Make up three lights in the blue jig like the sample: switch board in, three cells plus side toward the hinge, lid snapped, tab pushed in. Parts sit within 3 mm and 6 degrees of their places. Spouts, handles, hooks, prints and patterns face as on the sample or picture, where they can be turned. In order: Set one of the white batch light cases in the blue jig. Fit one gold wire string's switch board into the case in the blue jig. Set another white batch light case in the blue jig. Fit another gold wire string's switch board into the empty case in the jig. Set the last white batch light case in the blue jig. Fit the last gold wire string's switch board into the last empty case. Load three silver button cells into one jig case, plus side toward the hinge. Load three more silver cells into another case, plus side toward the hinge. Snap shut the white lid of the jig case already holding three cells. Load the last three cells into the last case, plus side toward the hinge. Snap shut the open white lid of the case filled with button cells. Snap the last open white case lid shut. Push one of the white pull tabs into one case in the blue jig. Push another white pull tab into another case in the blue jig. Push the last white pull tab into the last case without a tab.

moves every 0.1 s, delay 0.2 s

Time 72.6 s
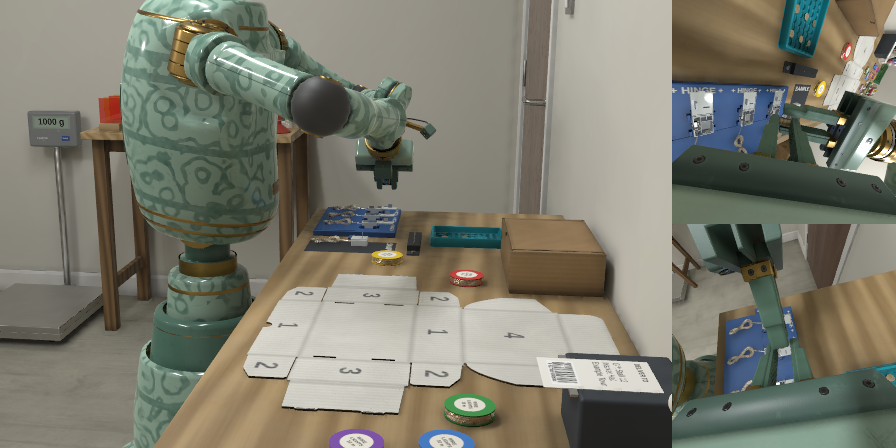C514 R525591680510571570599500486019e493539577 L525589684492572431490430429016e511559790

R506509484495500501500 L499497506501494503500
R514507480490500502497 L498501508502487506500
R523503475485500502500 L497505509503480510500
R528500472482500502500 L496508509504476512504
R531500470480500503500 L496509510505475512500
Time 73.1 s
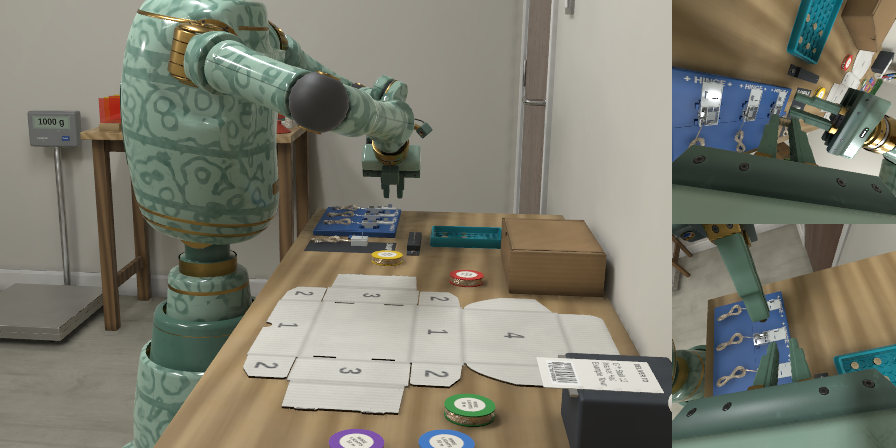C514 R531594671509579560599500486016e493535576 L525589687498573431509432427015e509559794

R531500470480500503500 L496509510507474512500
R531499471480500503500 L496508510508474512500
R531499471480500503500 L496508509509475512500
R531500470479500502500 L496509509511475513500e509502488
R530505471480500502500 L495509510512475513500
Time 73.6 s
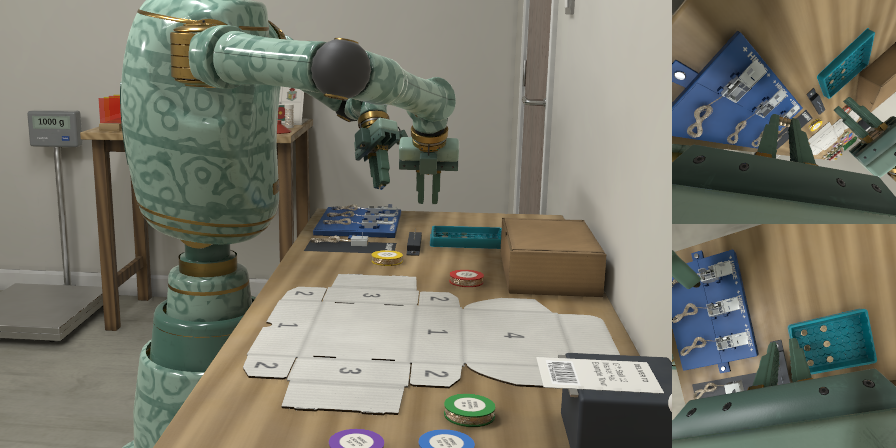C514 R548594655503596529599501486016e502523585 L523594692512581443556447436015e509559794

R528512473482500502500 L495509510513476512500
R523519479485500502500 L496508510515477511500
R514524487490500501500 L496509510516477512500
R505521494 L496509510517478512500
R501511497 L496508510517478511500
